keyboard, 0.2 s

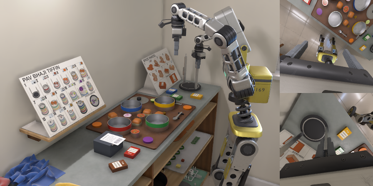R 436 727 2267, 0 100 0, 46 0 -89, 8. L 191 421 1602, 0 100 0, 14 0 99, 110. Base. Camera 928, 0 38 92, 100 0 0

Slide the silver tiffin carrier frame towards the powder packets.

R> d6 r1 w2 q6 x8
